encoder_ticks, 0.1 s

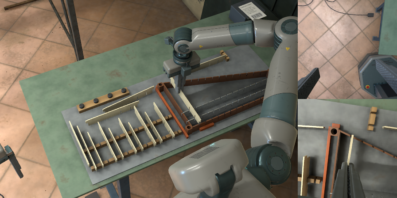R joints 118 57 -124 110 -79 76 59, 558 -367 74, 0 0 -100, -21 -98 0, 2. L joints 129 61 -109 112 -68 97 -130, 505 364 238, 0 0 -100, 0 -100 0, 128. Torso joints 630. Base. Camera -139 324 1257, 49 -38 -79, -61 -79 0
3391,2697,637,3295,1145,2910,2720,2,3512,2737,804,3321,1280,3151,563,128,630,0,0,2048

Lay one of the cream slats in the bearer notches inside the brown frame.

3380,2695,635,3296,1136,2899,2723,0,3512,2737,804,3321,1280,3151,563,128,630,0,0,2048
